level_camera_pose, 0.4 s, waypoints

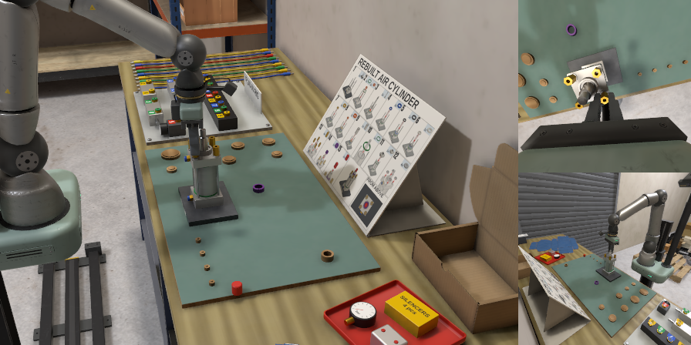R -151 623 1228, 0 100 0, 8 0 -100, 13. Base. Camera 1667, 0 49 87, 100 1 0
R462656557500600500508500400013 B500500500

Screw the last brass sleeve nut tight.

R462655557500600500432500427009
